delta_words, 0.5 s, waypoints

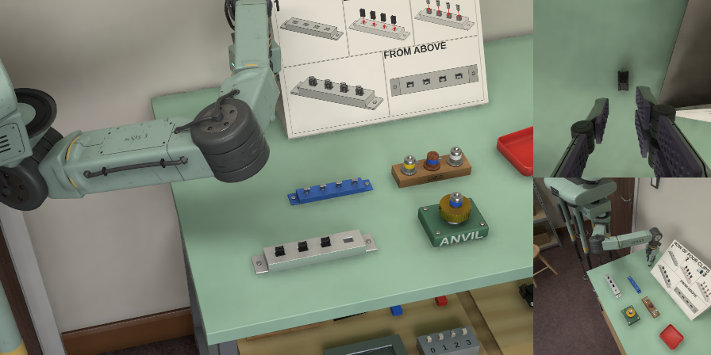R -51 1052 1350, 1 100 0, 91 -1 41, 28. Base. Camera 1121, -2 67 74, 100 3 0

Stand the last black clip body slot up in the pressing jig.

R left 11 down 34 away 28 B500500500
